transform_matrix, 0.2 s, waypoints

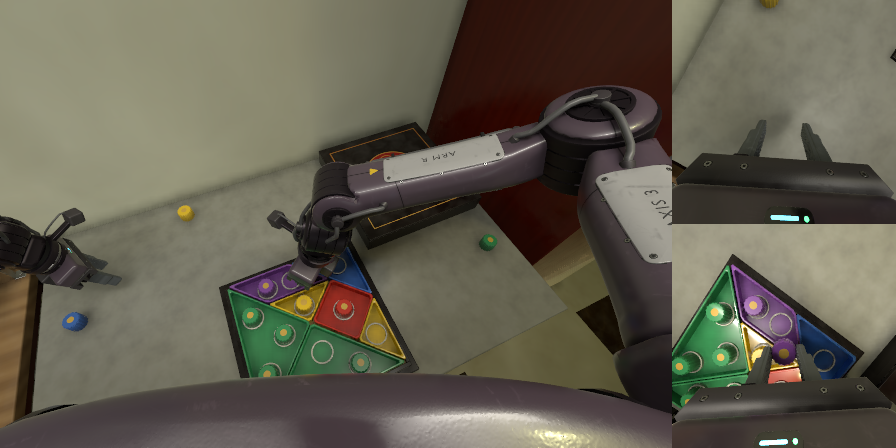R 398 57 896, 11 23 -97, 89 -45 0, 35. L 422 504 866, 20 -17 -97, -65 -76 0, 50. Base. Camera 125 1 1499, 55 -2 -84, -3 -100 0
right matrix: 0.437 0.892 0.114 0.398 0.862 -0.452 0.230 0.057 0.257 -0.002 -0.966 0.896; gripper: 0.035
left matrix: 0.732 -0.652 0.197 0.422 -0.630 -0.758 -0.167 0.504 0.259 -0.002 -0.966 0.866; gripper: 0.050
base: 0.000 0.000 0.000

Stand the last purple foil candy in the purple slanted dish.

right matrix: 0.436 0.893 0.111 0.398 0.862 -0.450 0.234 0.057 0.259 -0.006 -0.966 0.896; gripper: 0.033
left matrix: 0.725 -0.660 0.199 0.422 -0.637 -0.752 -0.169 0.504 0.262 -0.004 -0.965 0.866
base: 0.030 -0.045 0.187
